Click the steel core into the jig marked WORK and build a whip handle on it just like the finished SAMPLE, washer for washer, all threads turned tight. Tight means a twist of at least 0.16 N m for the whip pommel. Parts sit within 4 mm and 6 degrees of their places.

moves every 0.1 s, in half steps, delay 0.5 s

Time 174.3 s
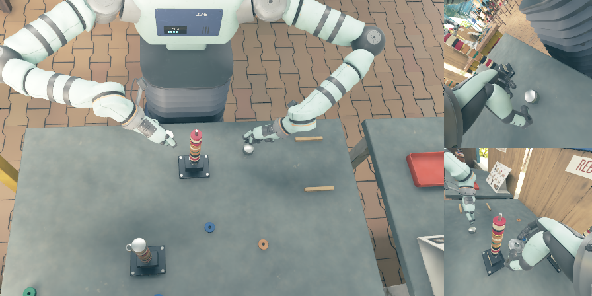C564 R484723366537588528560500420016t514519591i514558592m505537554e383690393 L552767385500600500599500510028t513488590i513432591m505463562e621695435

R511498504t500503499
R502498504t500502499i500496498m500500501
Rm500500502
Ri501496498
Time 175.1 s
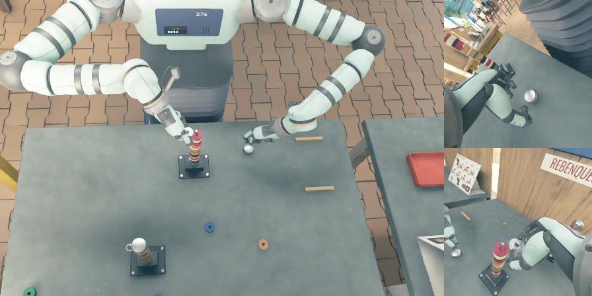C564 R496718365544588516535500406016t515519591i514558592m505537555e394687385 L552767385500600500599500510028t513488590i513432591m505463562e621695435

R517498512
R521498512
R519500511
R513502509
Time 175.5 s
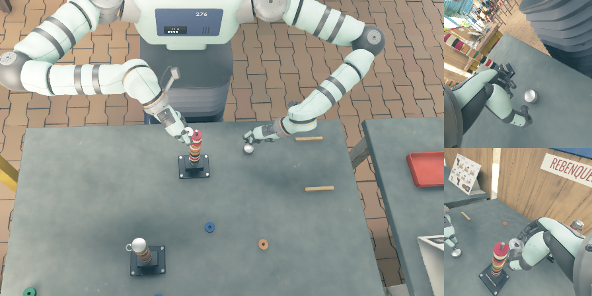C564 R497718365544588516535500406016t515519591i514558592m505537557e394687385 L552767385500600500599500510028t513488590i513432591m505463562e621695435

R508502507
R504502504
R502504504
R499506503
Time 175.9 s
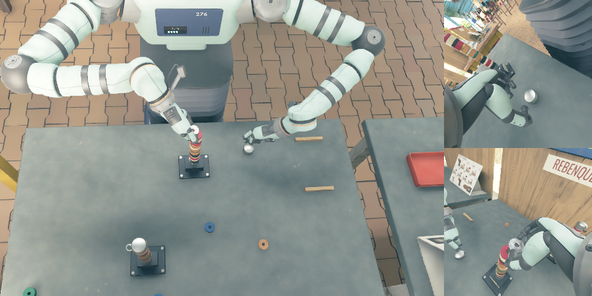C564 R501718367544588516535500406016t515519591i514558592m505537557e398687383 L552767385500600500599500510028t513488590i513432591m505463562e621695435

R499506503
R499508503
R497508504
Rt500503499i500495498
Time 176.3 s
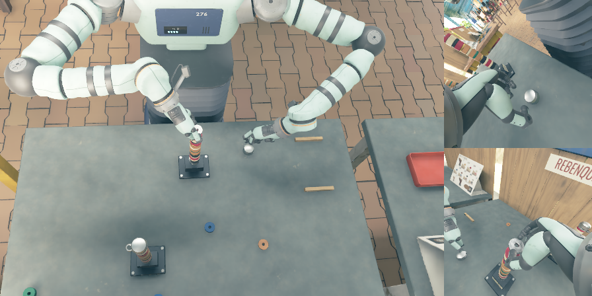C564 R502720368544588516535500406016t515519591i514558592m505537557e400688382 L552767385500600500599500510028t513488590i513432591m505463562e621695435

R498498501t500502499
hold
hold
hold
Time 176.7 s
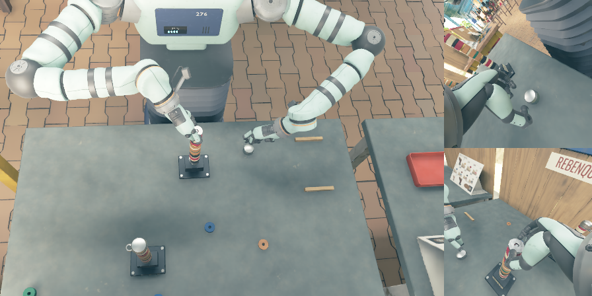C564 R502722368544588516535500406016t515519591i514558592m505537557e400690382 L552767385500600500599500510028t513488590i513432591m505463562e621695435

R499504503
R499510503i501497499
R498512501t500501500i500499500
R498512501t500499500i500501500
Rt500498500i500502500
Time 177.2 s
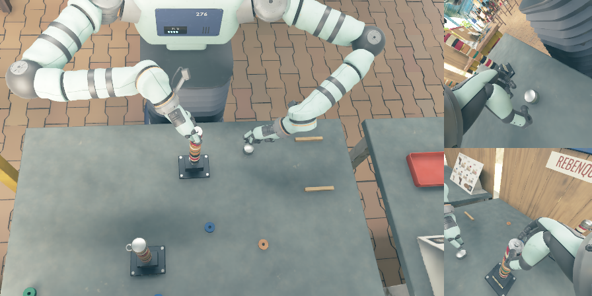C564 R502722368544588516535500406016t515519591i514558592m505537557e400690382 L552767385500600500599500510028t513488590i513432591m505463562e621695435

Rt500497500i500503500
R496488500i499503500
R488478499t499494500i499507500m500500502
R470478493t498494500i499507500m500499504
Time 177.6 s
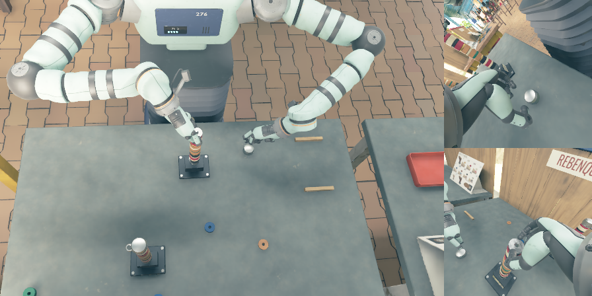C564 R502725368544588516535500406016t515519591i514558592m505537557e400692382 L552767385500600500599500510028t513488590i513432591m505463562e621695435

R451484486t497496500
R428496486500492500500m500500504
R411508491500484500500t499500499
R404520496500478500500
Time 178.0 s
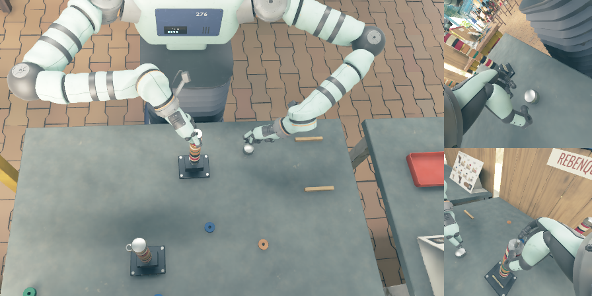C564 R502724368544588516535500406021t515516591i514561592m505537557e399691383 L552767385500600500599500510028t513488590i513432591m505463562e621695435

R411530502500474500500m500500501
R429526502500478500500
R452518502500484500500
R476508501
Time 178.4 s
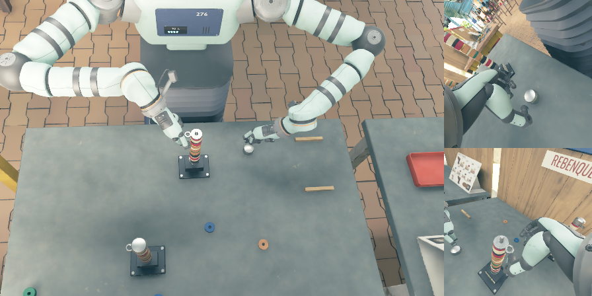C564 R489722365543588518539500408028t512511591i513567592m505537561e385689392 L552767385500600500599500510028t513488590i513432591m505463562e621695435

R492500502501496502500
hold
hold
hold
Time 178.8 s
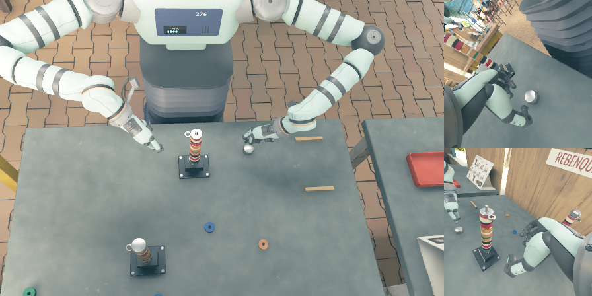C564 R472728364540588525553499415028t513511590i513567592m505537562e373689404 L552767385500600500599500510028t513488590i513432591m505463562e621695435

hold
Lt500501501i500499502m500500501
Lt501504507i500495508m499500510
Lt502511512i502487513m499488530
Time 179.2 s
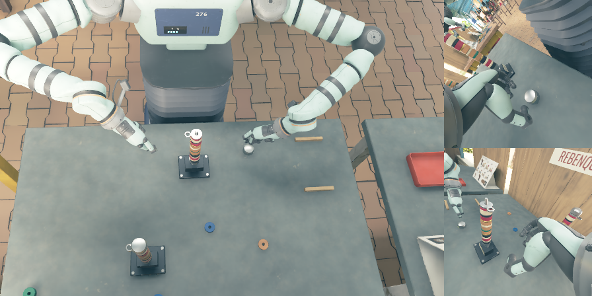C564 R470729364539588526556500417028t513511590i513567592m505537563e373689405 L552767385500600500599500510028t513488590i513432591m505463562e621695435

Lt499517512i504482510m499469539
Lt499517507i506486505m501451532
Lt500511502i505493501m501461515
Lt499505500i503498500m501473503
Lt499502499i502499500
Lm500494500
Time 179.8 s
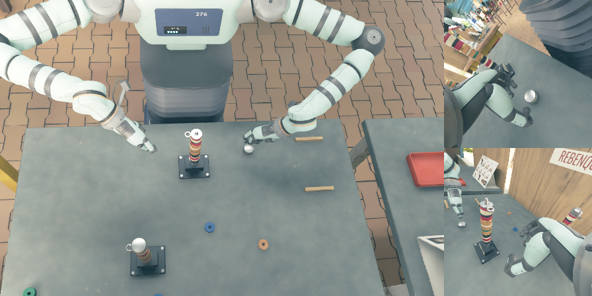C564 R470729364539588526556500417028t513511590i513567592m505537563e373689405 L552767385500600500599500510041t515495599i514422602m504460582e621695435

L496500502t500496501i500507501m500504500
L483516502t500490501i500513501m500511500
L471534501t500487501i500514501m500512500
L476540501i500512500m500512500
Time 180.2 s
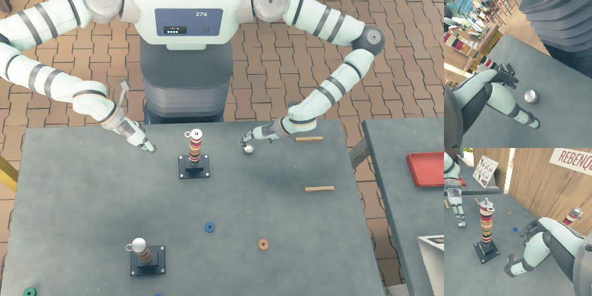C564 R470729364539588526556500417028t513511590i513567592m505537563e373689404 L552767385500600500599500510081t514509604i519411604m505414605e621695435

L487538500t500492499i500505500m500505500
L494534501t500496499i500504500m500505500
L499526503t500499500i500503500m500503500
L502514504t500488500i500509500m500510499
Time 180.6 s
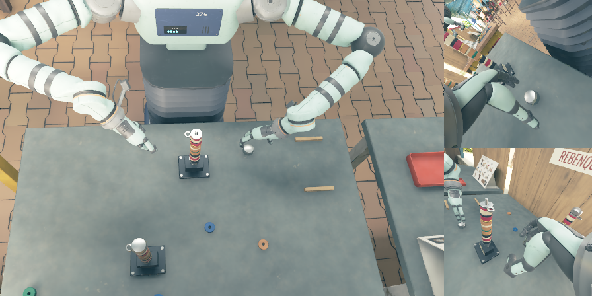C564 R470729365539588526556500417028t513511590i513567592m505537563e373689404 L550770385500600500599500510073t513505604i520420605m505419605e620699432

Lt500498500i500501500m500501500
Lt500487499i500505500m500506499
L498496501t500500499m500502501
Lt500497500i500505500m500505500
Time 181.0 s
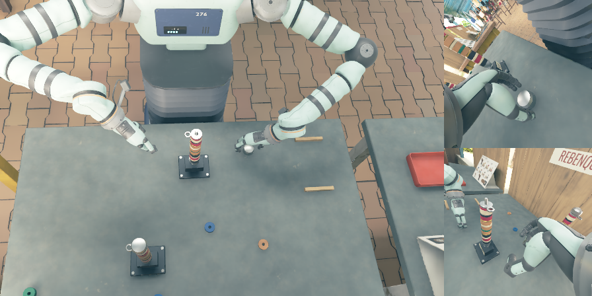C564 R470729364539588526556500417028t513511590i513567592m505537563e373689404 L547779385500600500599500510055t513495605i520428605m505427605e618704430

Lt500497500i500505500m500504500
Li500504500m500505500
Lt500496500i500503500m500504500
Lt500493499i500504499m500503499
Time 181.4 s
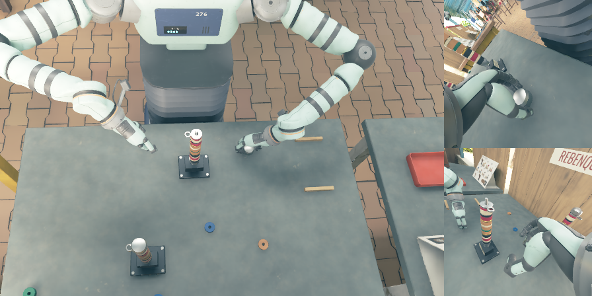C564 R470729364539588526556500417028t513511590i513567592m505537563e373689405 L547780385500600500599500510041t513487605i520434605m505433605e618705430

Lt501484496i499509498m500506498
Lt501481495i499510497m500507497
Lt501484496i499508498m500506498
Li499510498m500508498
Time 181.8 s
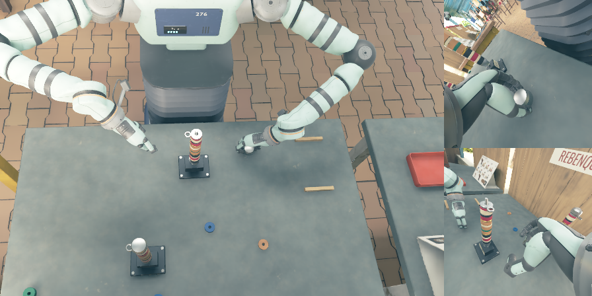C564 R470729364539588526556500417028t513511590i513567592m505537563e373689404 L547780385500600500599500510034t513484605i520438606m505438605e618705430

Lt501486497m500507498
Li499509498
L499492503t501487497
L499472503i499508499m500506499
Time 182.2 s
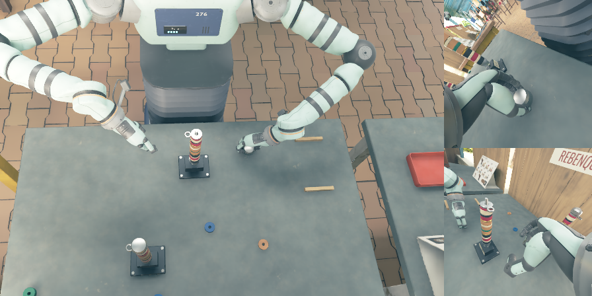C564 R470729364539588526556500417028t513511590i513567592m505537563e373689404 L547780385500600500599500510030t513482604i520439605m505439605e618705430

L500452500t501488498m500505499
L495436494500496500500t501488498i499507499
L486426485500488500500
L478422473500476500500t502489498
L471420463500466500500t502491498i499506499m500504499
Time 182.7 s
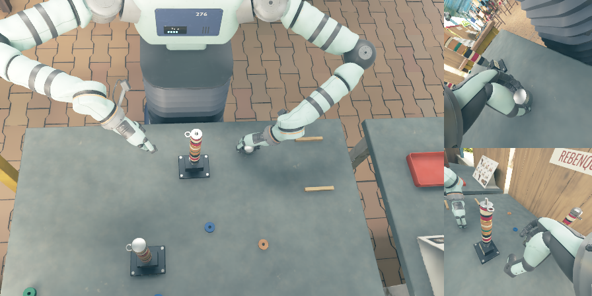C564 R470729364539588526556500417028t513511590i513567592m505537563e373689404 L547776385500600500599500510030t513482604i520440605m505439605e619703431

L466420459500462500500t501492499i499505499m500503499
L464422460500462500500t501493499
L463422467500462500500m500502499
L461420475499462503500
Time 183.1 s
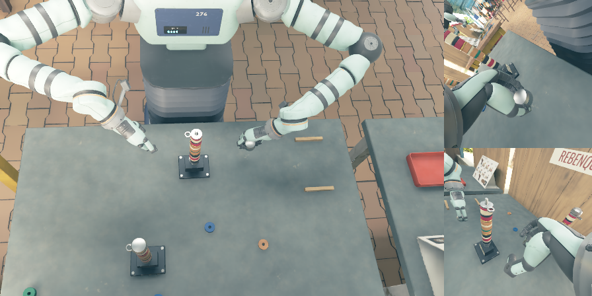C564 R470729365539588526556500417028t513511590i513567592m505537563e373689405 L545763381500600500598500520031t513483604i520440606m505439605e619695430

L457420481499462503500e479458470
L454420489500462500500t500491499m500503500
L451420500500462500500
L449420505498462501500t500490498
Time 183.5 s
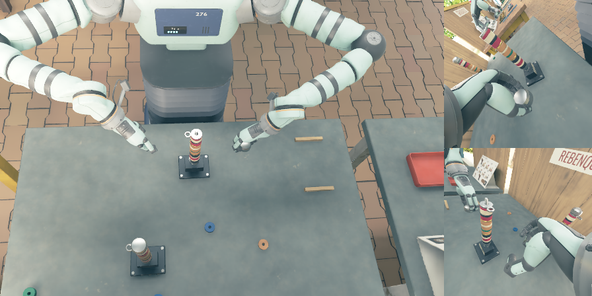C564 R470729364539588526556500417028t513511590i513567592m505537563e373689404 L536744372501600500587499550031t513483605i520440606m505440605e616688424

L447420511498462501500t501491498m500503499
L445424514501462502500t501493499m500502499
L441438511501462502500t501495499i499504499
L437456504500464500500
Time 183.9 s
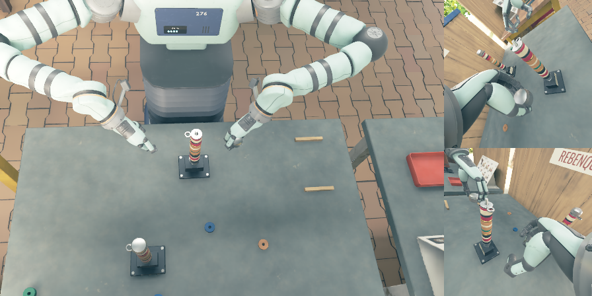C564 R470729364539588526556500417028t513511590i513567592m505537563e373689405 L527729369500600500571500570031t513483605i520440606m505439605e610678417

L439480494500466500500t500493499
L444500490500470500500t500491498i500505499m500503499
L455508491498478501500t501488498i499507499m500504499
L470508495498486501500
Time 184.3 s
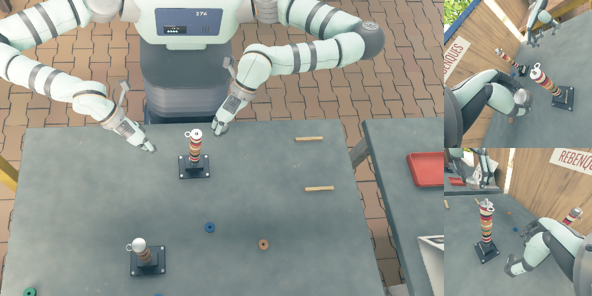C564 R470729364539588526556500417028t513511590i513567592m505537563e373689405 L515713371500600500549500587031t513483605i520439606m505439605e599666408

L488504499t501488498
Lt501489498
L504498503
Lt501491498i500506498
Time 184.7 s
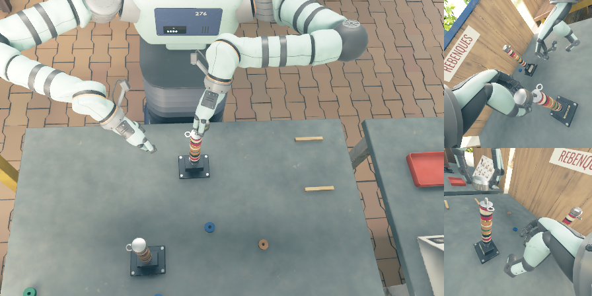C564 R469729364539588526556500417028t513511590i513567592m505537563e373689404 L503713369501600500528500596031t513483604i520440605m505439605e583659400

L501496502500498500500t500492498m500503499
Lt500492499i500505499
R502494504 L501500502t501491498i499506499
R502486504e503494501 Lt501487498i499507499m500505499e502500499
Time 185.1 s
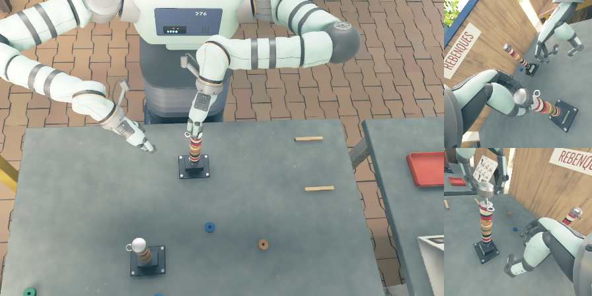C564 R470729365539588526556500417028t513511590i513567592m505537563e373689405 L501713368500600500526500597031t513483604i520439606m505439605e581659399

R502474504e504486503 Lt501486498i499508499e500494500
R502466504e504480504 Le499490503
R502466504e504478504 Lt501488497e499494503
R501466502e504474504 Lt501490498i499506499m500504499e499490503
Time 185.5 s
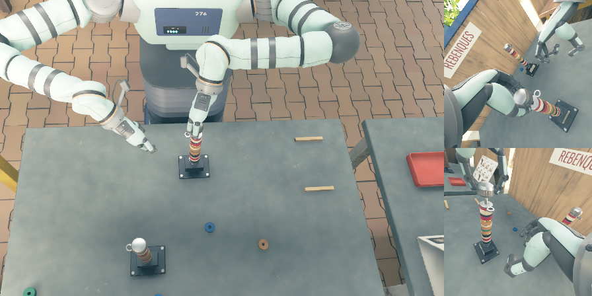C564 R470729365539588526556500417028t513511590i513567592m505537563e373689405 L501714368500600500525500597031t513483604i520440605m505440605e581659398

R501468502e504476503 Lt501493499i499505499m500503499e499490503
R501472502e504480503 L501498502t501495499i499504499m500502499e499492503
R503478501e505486502 L501496502t501496499e501494502
R503484501 L502494504m501501500e501492502
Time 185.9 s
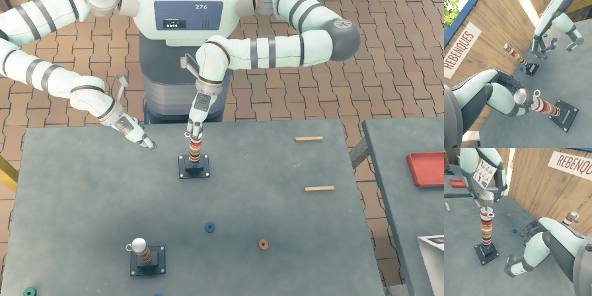C564 R470722365539588526556500417028t513511590i513567592m505537563e373684406 L501713368500600500525500597030t513482605i521440606m505439605e580656399

R501494502 Lt500493499
Lt501489498i499506499m500503499
Lt501486498i499507499m500505499
Lt501487498
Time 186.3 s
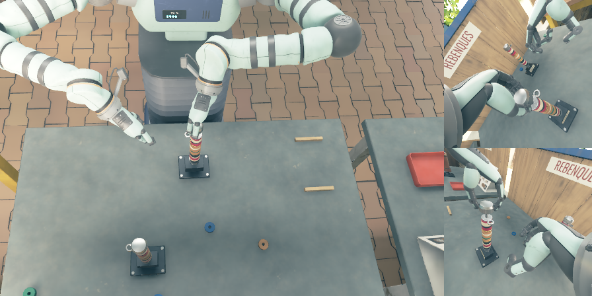C564 R470716364539588526556500417028t513511590i513567592m505537563e374679407 L501713368500600500525500597032t513484605i520440605m505440605e580654399

R502496504 Lt501488498
L502496504t501491499i499506499m500504499
L504500500501500502500t500493499i499505499m500503499
L504504500t500495499m500502499
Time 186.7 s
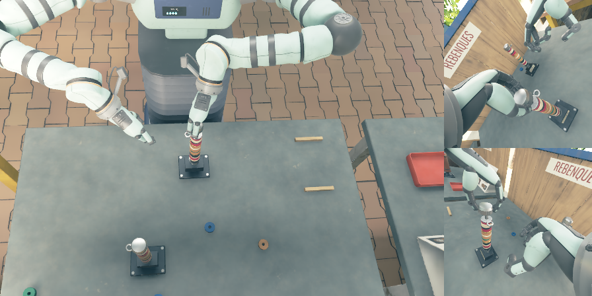C564 R470716364539588526556500417028t513511590i513567592m505537563e374679407 L501714368500600500525500597031t513483604i520440606m505439605e580653399

L503504501t500496499i499504499m500501499
L503504501t500496499i500503499m500501500
L502504504t501495499
L502504504t501491498i499505499m500503499
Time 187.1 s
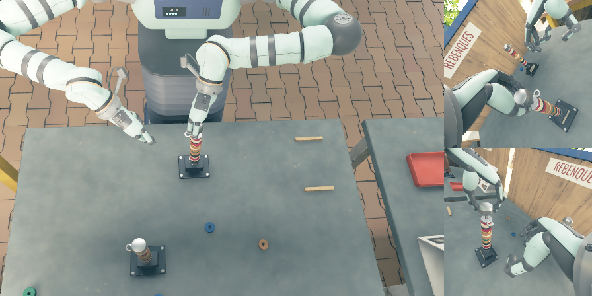C564 R470716365539588526556500417028t513511590i513567592m505537563e374679407 L501714368500600500525500597031t513483605i520439606m506439605e580654400

L502504504t501487498i499507499m500505499
L501504502i499508499
Lt501487498m500505499
Lt501489498
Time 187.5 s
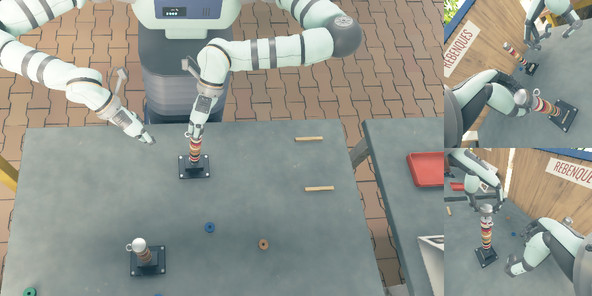C564 R470716364539588526556500417028t513511590i513567592m505537563e374679407 L501716368500600500525500597032t513484604i520439605m505439605e580655399

Lt501491499i499506499m500504499
L502496504t500494499i499505499m500502499
Lt500495499i499504499
Lt500496499i499503499m500501499
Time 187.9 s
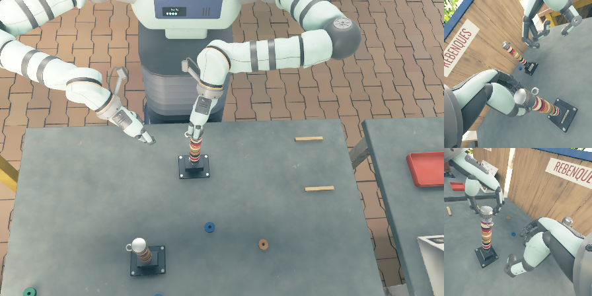C564 R470716364539588526556500417028t513511590i513567592m505537563e374679407 L501717368500600500525500597031t513483605i520440606m505439605e580656399

L504496503m500501500
Lt501494499i499504499
Lt501490498i499506499m500504499
Lt501487497i499508498m500506498
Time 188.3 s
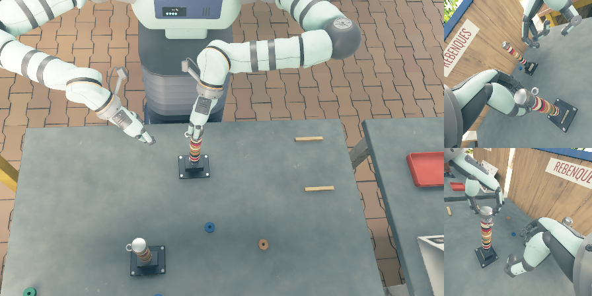C564 R470716364539588526556500417028t513511590i513567592m505537563e374679407 L501717368500600500525500597032t513484605i520440606m505439605e580656399

Lt501487498
Lt501488498
L502498504
L502502504i499507499
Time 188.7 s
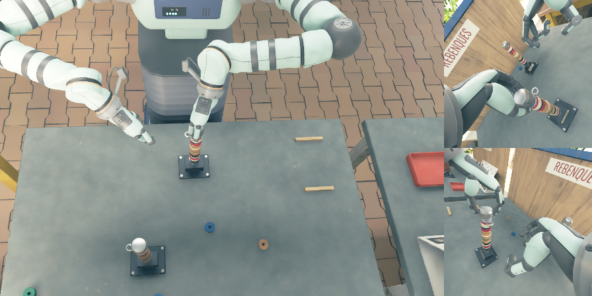C564 R470716364539588526556500417028t513511590i513567592m505537563e374679407 L502717368500600500525500597032t514483604i520439605m505439605e581656399

L502504504
L502504504
L504502503500506500500t500490498m500504499
L504500503500514500500t500491498i499507499
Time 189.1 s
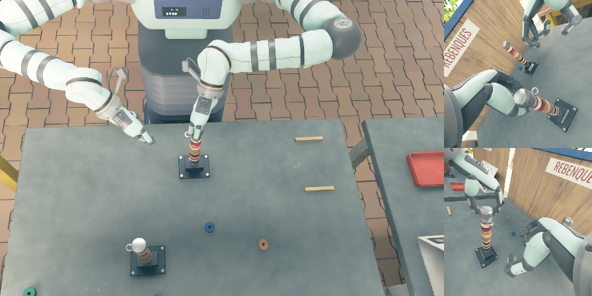C564 R470716364539588526556500417028t513511590i513567592m505537563e374679407 L502717368500600500525500597031t514483604i520440605m505440605e581656399

L504500503500534500500
L504500503500554500500t499491499
L504500504500576500500t499491498
L504500504500592500500t499490498
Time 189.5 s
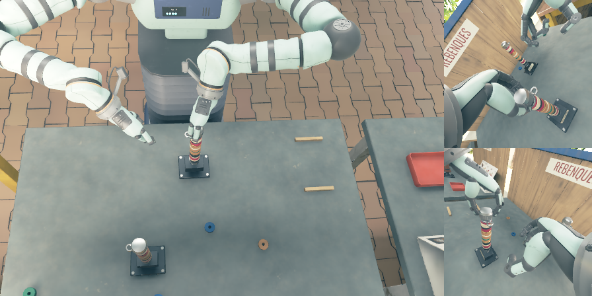C564 R469716364539588526556500417028t513511590i513567592m505537563e374679407 L501718368500600500526500596031t514483604i520439605m505440605e581657399

L504500503501600502500t499491498
L504500503501602502500
L505500502501600502500t499492499
L503500501501602502500
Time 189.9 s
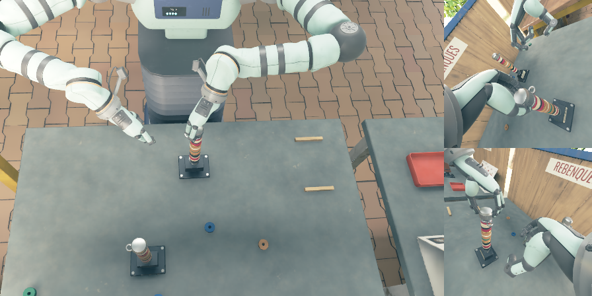C564 R469716364539588526556500417028t513511590i513567592m505537563e374679407 L501718368500600500561500579031t514482604i520439606m505439605e588662402

L503500501501602502500
L504500503500602500500
L504500503500590500500t500493499i500506499m500504500
L504500503500574500500t501494499
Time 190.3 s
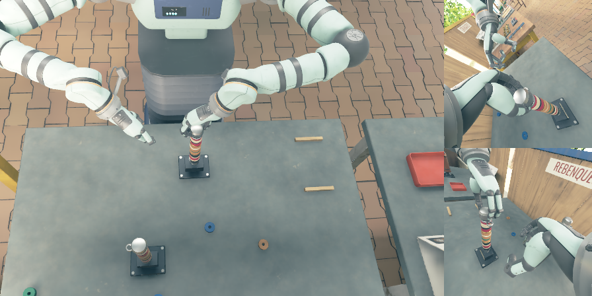C564 R469716364539588526556500417028t513511590i513567592m505537563e374679407 L502718368501600500599499517031t513482604i520439606m505439605e590670402

L504500503500546500500t501495499m500503499
L504500503500520500500i499505499m500503499
Lt501496499i499504499m500502499
Lt501494499i499505499m500503499
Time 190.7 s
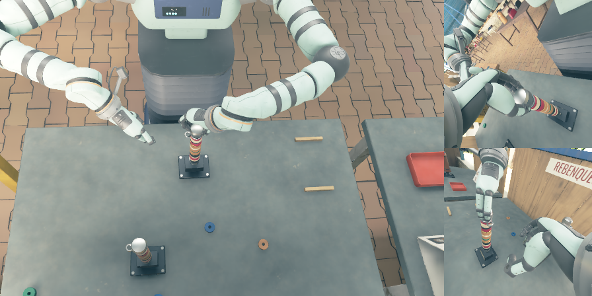C564 R469716364539588526556500417028t513511590i513567592m505537563e374679407 L501718368500600500584500446031t512482605i520439606m505439605e579677396

hold
L504498500498496501500t500497500i500502500m500501500
L504496500498492501500t500501500i500499500m500499500
L505496502500472500500i500499500m500499500
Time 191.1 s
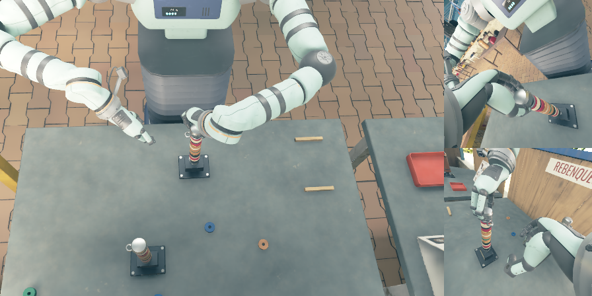C564 R469716364539588526556500417028t513511590i513567592m505537563e374679407 L501718368499600501571501430031t513483604i520439606m505439605e574677394

L505498502500448500500t500502500i500499500m500498500
L504498503500424500500t500503500i500498500m500498500
L504498503500406500500t500503500i500497500m500498500
L504496503500396500500m500498500
L501496502498394501500
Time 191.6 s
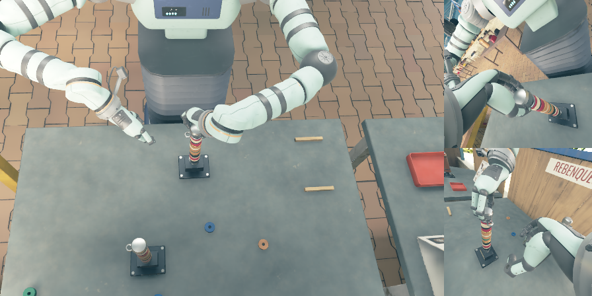C564 R469716364539588526556500417028t513511590i513567592m505537563e374679407 L501718368499600500575501434033t512483604i520438606m505437605e576677395

L500496504498394501500
L500494504499396503500i499500500m500501500
L500494504499396503500
L499496503498396501500
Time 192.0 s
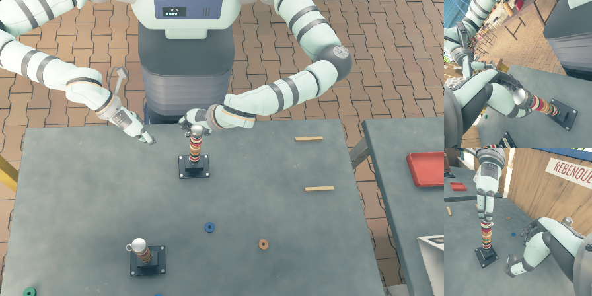C564 R470716364539588526556500417028t513511590i513567592m505537563e374679407 L502718368501600500599499489039t512486604i520435606m505434605e588674401

L498496501498394501500
L499496503498394501500e417446472
L499496503499394498500
L499494503499396498500
